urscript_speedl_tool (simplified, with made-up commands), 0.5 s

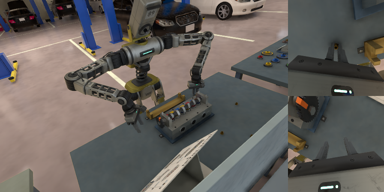R -108 636 611, 25 97 -6, -22 0 -98, 50. L 299 742 993, 0 100 0, -100 0 -2, 12. Base. Camera 758, -8 57 82, 99 14 0

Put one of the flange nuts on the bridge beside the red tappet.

right: speedl(in_tool([0.000, 0.000, 0.000, 0.00, 0.00, 0.00]), a=5)
right: rq_move(140)
left: speedl(in_tool([0.005, 0.006, -0.047, 0.00, 0.00, 0.00]), a=5)
left: rq_move(255)
set_base([0.000, 0.000, 0.000])
